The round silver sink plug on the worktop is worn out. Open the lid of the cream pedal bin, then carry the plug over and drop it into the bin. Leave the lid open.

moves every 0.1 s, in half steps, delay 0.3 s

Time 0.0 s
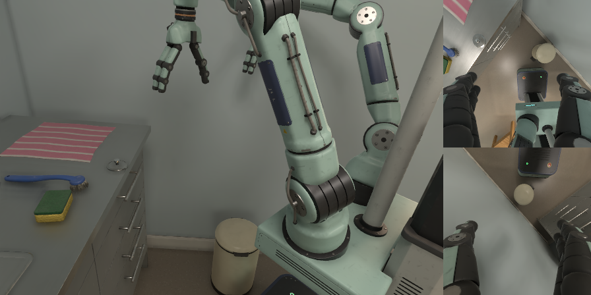C527 R547558561500600500430500429152t500408677i515590678m485590678e622505515 L475558476500600500570500571152t500592677i515409678m485409678e521500400

hold
L502516502502498500500t500496500i500504500m500504500
L508544504504496498500t500493500i500508500m500508500
L514572509508492496500t500490500i500510500m500510500
L519594515512490495500t500490500i500510500m500510500
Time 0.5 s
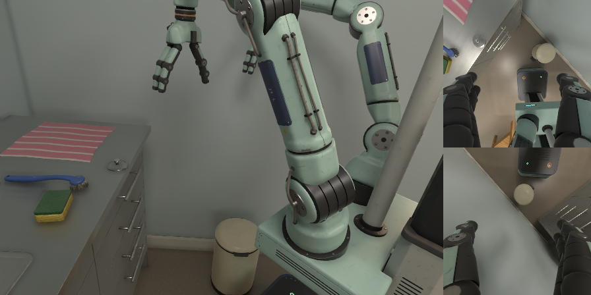C527 R547558561500600500430500429152t500408677i515590678m485590678e622505515 L475559476500600500570500571152t500591677i515411678m485411678e521500400

L523604517514490495500t500491500i500510500m500510500
L525606517514490495500t500493500i500510500m500510500
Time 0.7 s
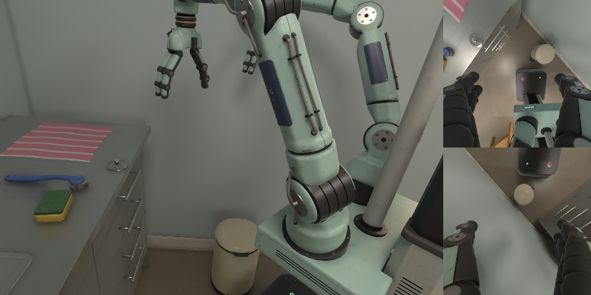C527 R547558561500600500430500429152t500408677i515590678m485590678e622505515 L476567477501600503568497573145t500585677i515418678m485418678e521499398

L527604519514488495500t500494500i500510500m500510500
L527606521514488495500t500494500i500511500m500511500
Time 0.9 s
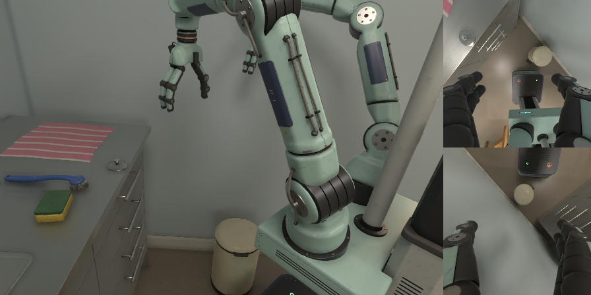C527 R547558561500600500430500429152t500408677i515590678m485590678e622505515 L479578479503600507565493576132t500578677i515424678m485424678e520499397

L525606521514490495500t500493500i500511500m500511500
L525606521514490495500t500493500i500511500m500511500
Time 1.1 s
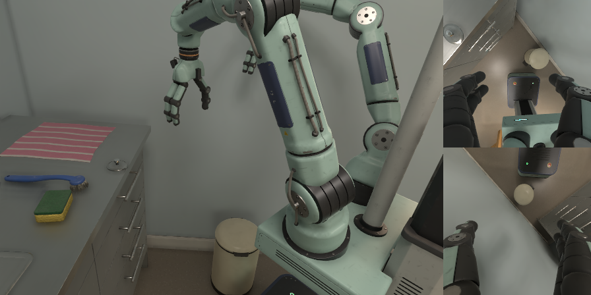C527 R547558561500600500430500429152t500408677i515590678m485590678e622505515 L481589481504599512562488578122t500574677i515430678m485430678e519500396

L525606521514488495500t500492500i500511500m500511500
L527606521514488495500t500492500i500511500m500511500
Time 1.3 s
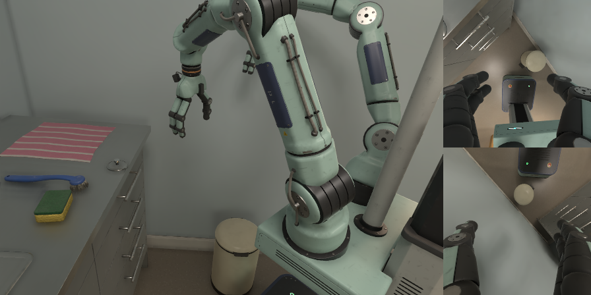C527 R547558561500600500430500429152t500408677i515590678m485590678e622505515 L484601483506598516558483579111t500570677i515437678m485437678e518501398

L525606523514488495500t500491500i500512500m500512500
L525608521512490497500t500491500i500510500m500510500
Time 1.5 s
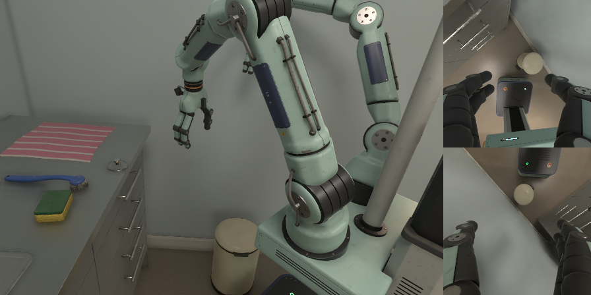C527 R547558561500600500430500429152t500408677i515590678m485590678e622505515 L487612486507598521555479581100t500566677i515443678m485443678e516502400

L525608521512490497500t500491500i500505500m500505500
L525606523514488495500t500491500i500503500m500503500
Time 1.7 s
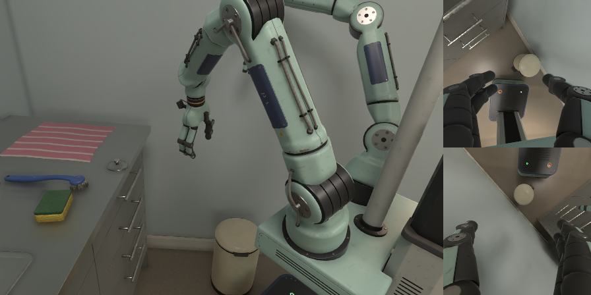C527 R548558561500600500430500429152t500408677i515590678m485590678e622505515 L490623488507596526551474582088t500561677i515450678m485450678e513505404

L525606523514488495500t500491500i500502500m500502500
L527608523514490495500t500499499i500503499m500503499
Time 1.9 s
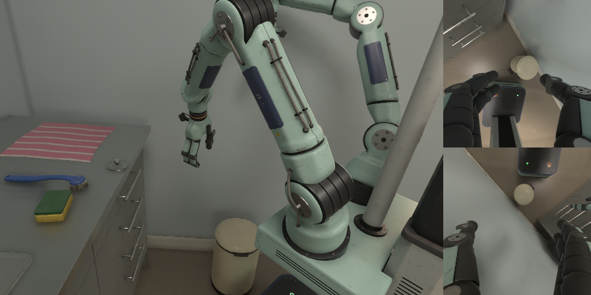C527 R547558561500600500430500429152t500408677i515590678m485590678e622505515 L492635491507595530547471583077t500555677i515455678m485455678e509508409

L527608521514490495500t500491499i500509499m500509499
L527608521514488495500t500498500i500501500m500501500
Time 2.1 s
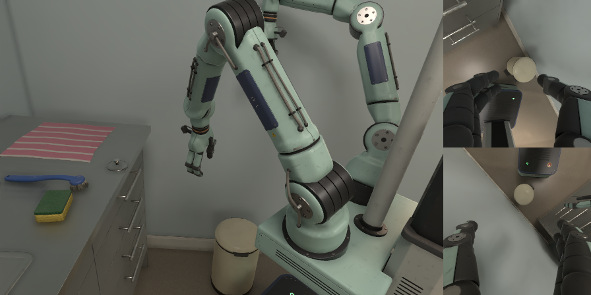C527 R547558561500600500430500429152t500408677i515590678m485590678e622505515 L495646493508594534543466584071t500550677i515456678m485456678e505513415

L529608519514488497500t500496500i500501500m500501500
L531608517514490497500i500496500m500496500e450592550
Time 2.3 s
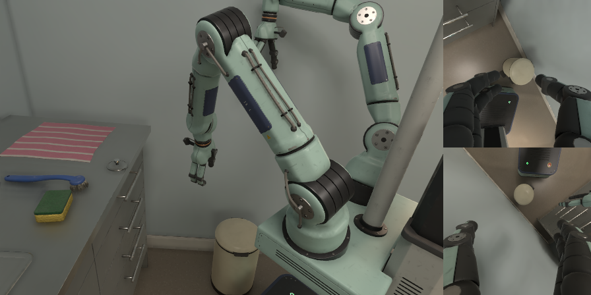C527 R547558561500600500430500429152t500408677i515590678m485590678e622505515 L498658496508592539539461583067t500548677i515459678m485459678e499520420

L535606512514490495500i500497500m500497500
L538606510514488495500
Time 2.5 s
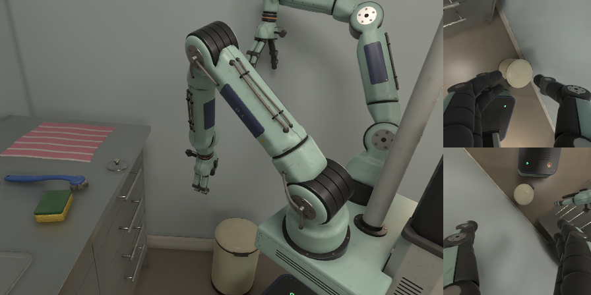C527 R547558561500600500430500429152t500408677i515590678m485590678e622505515 L501669498508590543535457583063t500545677i515460678m485460678e494529425

L544604504514488495500
L548602498514490495500
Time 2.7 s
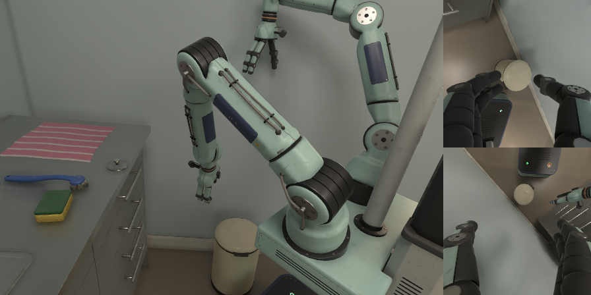C527 R547558561500600500430500429152t500408677i515590678m485590678e622505515 L504681500507588548531452582064t500544677i515458678m485458678e488539430

L554600492514490495500e469628527
L557598487512488495500e477634523
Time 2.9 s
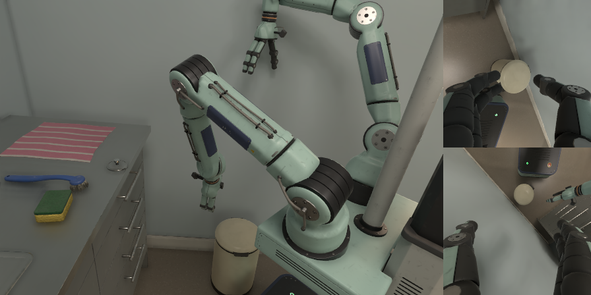C527 R547558561500600500430500429152t500408677i515590678m485590678e622505515 L509692500507585552526448581064t500544677i515457678m485457678e484551434

L561596485512488495500e481642513
L561596483514488495500e484650503
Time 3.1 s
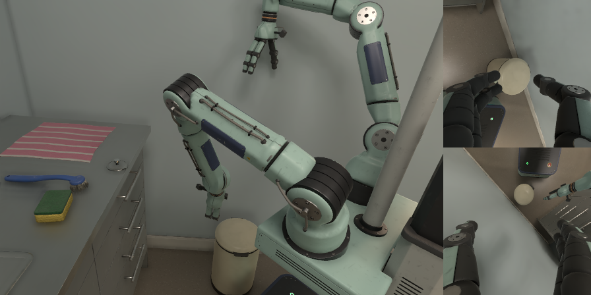C527 R547558561500600500430500429152t500408677i515590678m485590678e622505515 L514702500506582556522444580064t500544677i515457678m485457678e480564437

L561596481514490495500e494652494
L561594483514490497500
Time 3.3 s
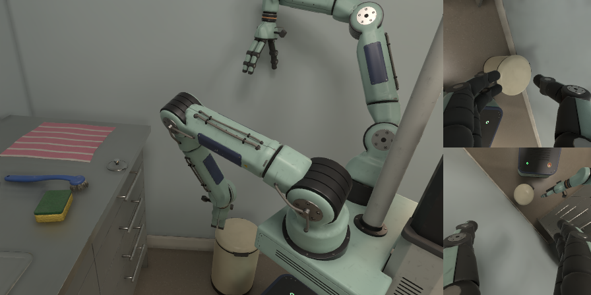C527 R548558561500600500430500429152t500408677i515590678m485590678e622505515 L521712498505580560518441578064t500544677i515457678m485457678e478579438

L561594485512488495500
L559596485512488495500e523650471
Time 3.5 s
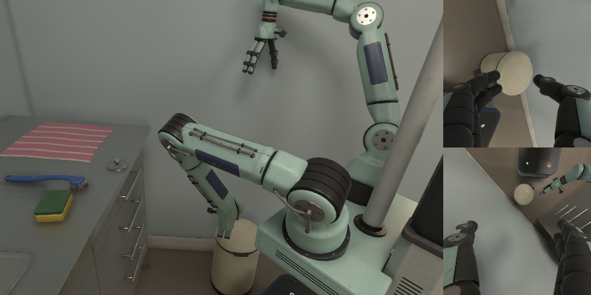C527 R547558561500600500430500429152t500408677i515590678m485590678e622505515 L527723497504577564513436576064t500544677i515457678m485457678e477595438

L556598488512490495500e535642470
L554600490512490495500e547638468
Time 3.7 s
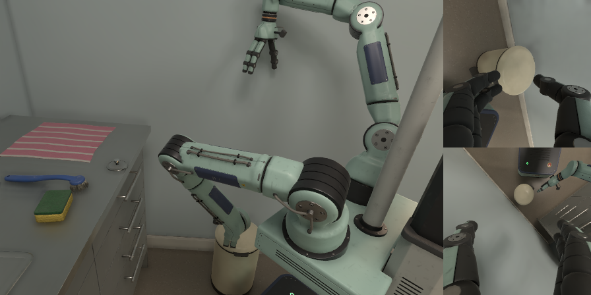C527 R547558561500600500430500429152t500408677i515590678m485590678e622505515 L534733495502574567509433574064t500544677i515457678m485457678e478612436

L546594494512490495500e551622468
L538582498510490496500e549598472
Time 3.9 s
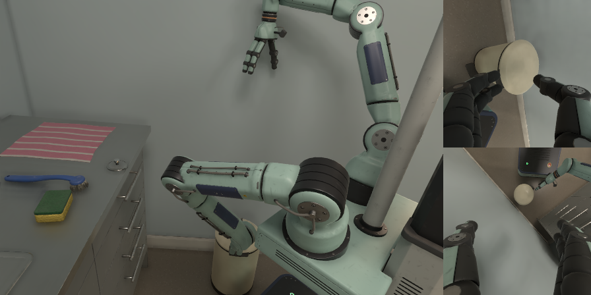C527 R547558561500600500430500429152t500408677i515590678m485590678e622505515 L540743494501571570505430571064t500544677i515457678m485457678e482627433

L524564503508494498500e541570482
L514546505504496500500
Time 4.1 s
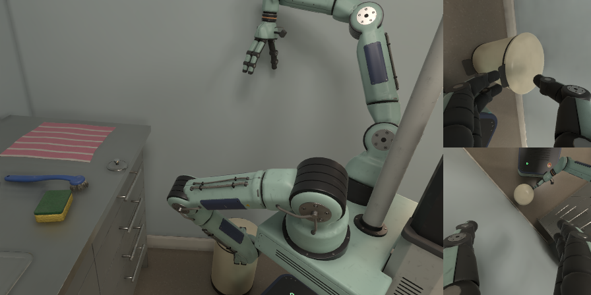C527 R547558561500600500430500429152t500408677i515590678m485590678e622505515 L545753494499568574501426568064t500544677i515457678m485457678e487640429

L504528504502496500500
L502514502
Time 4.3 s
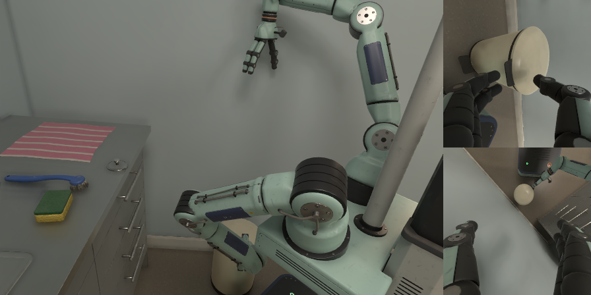C527 R547558561500600500430500429152t500408677i515590678m485590678e622505515 L548760494498565576499424565064t500544677i515457678m485457678e492649427

hold
hold
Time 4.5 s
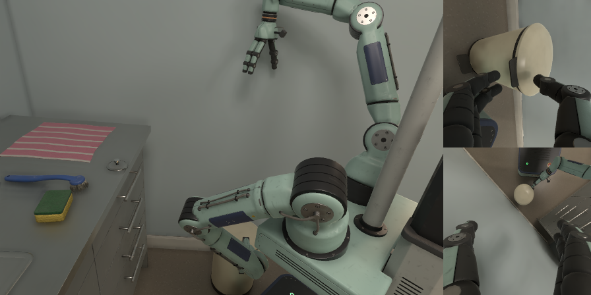C527 R547558561500600500430500429152t500408677i515590678m485590678e622505515 L548764495497564576498423564064t500544677i515457678m485457678e495652426

L498502504
L491512528
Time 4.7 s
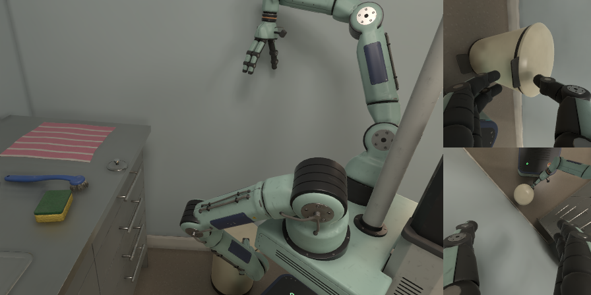C527 R547558561500600500430500429152t500408677i515590678m485590678e622505515 L549764495497564577498423564064t500544677i515457678m485457678e495652426

L488520551
L490514550e519496531
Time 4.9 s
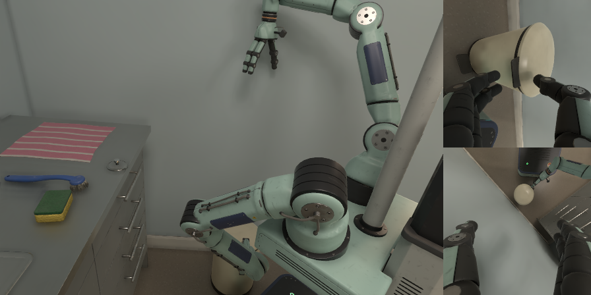C527 R547558561500600500430500429152t500408677i515590678m485590678e622505515 L548765495497564576498424564064t500544677i515457678m485457678e495652426

L498502536
L499482518
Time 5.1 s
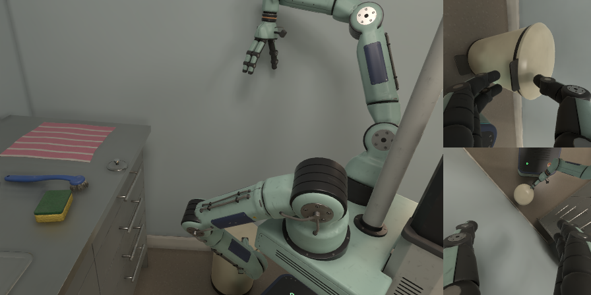C527 R547558561500600500430500429152t500408677i515590678m485590678e622505515 L547766499496564576498423564064t500544677i515457678m485457678e496653427

L500464506
L498444506e472464507
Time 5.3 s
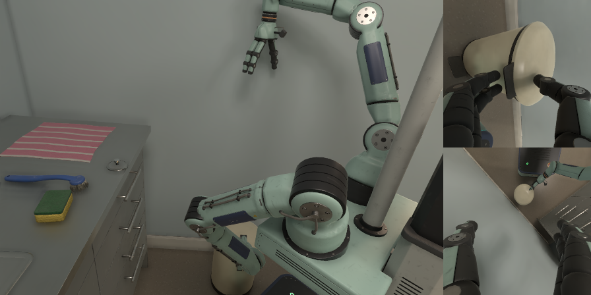C527 R547558561500600500430500429152t500408677i515590678m485590678e622505515 L546767504497564576498423564064t500544677i515457678m485457678e498652431

L500430510e468454511
L501414520e467442517
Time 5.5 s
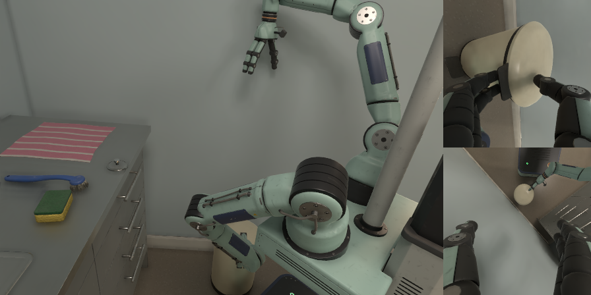C527 R547558561500600500430500429152t500408677i515590678m485590678e622505515 L546764505497565576498424565065t500544677i515457678m485457678e497650432

L499402530i500501500e467432521
L498398538498500498500e471422529
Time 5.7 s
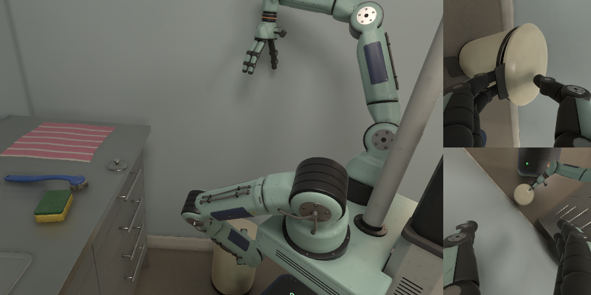C527 R547558561500600500430500429152t500408677i515590678m485590678e622505515 L546757506497565576498424565066t500544677i515456678m485456678e493645433

L498400546i500502500m500502500e480418537
L498404554496500500500
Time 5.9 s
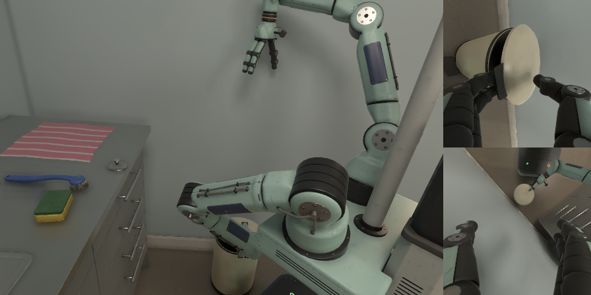C527 R547558561500600500430500429152t500408677i515590678m485590678e622505515 L546746509497565576498424565066t500544677i515456678m485456678e490638436

L499410562494500500500
L499414570494500500500i500502500
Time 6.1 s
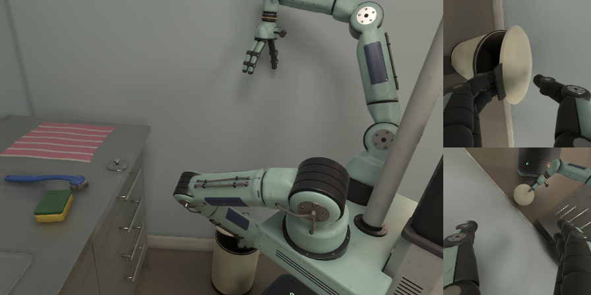C527 R547558561500600500430500429152t500408677i515590678m485590678e622505515 L546736514497566575497425566066t500544677i515456678m485456678e487629439

L499420576496500500500m500502500e514408551
L498428584496500500500i500502500
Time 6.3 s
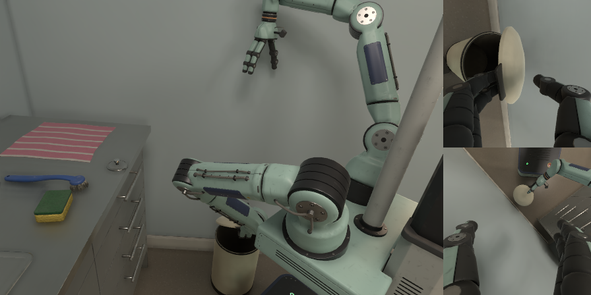C527 R547558561500600500430500429152t500408677i515590678m485590678e622505515 L546726520497567574497426567065t500544677i515456678m485456678e487620444

L498436590496500500500m500502500
L496444592494500500500m500502500
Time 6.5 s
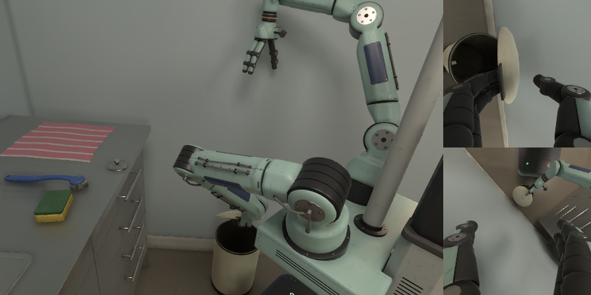C527 R547558561500600500430500429152t500408677i515590678m485590678e622505515 L545717528497569572497427569065t500544677i515457678m485456678e488610449

L496452598494500500500
L497460602494500500500
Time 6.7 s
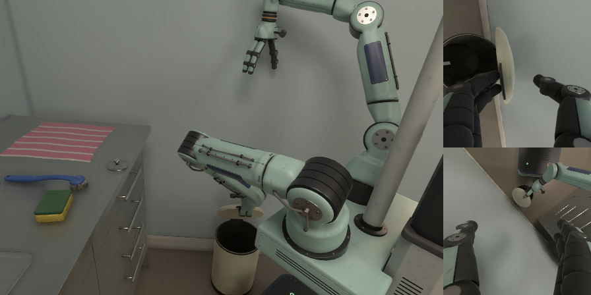C527 R547558561500600500430500429152t500408677i515590678m485590678e622504515 L545711537497570571497429570065t500544677i515457678m485457678e491601455

L498468600
L500478586496500500500
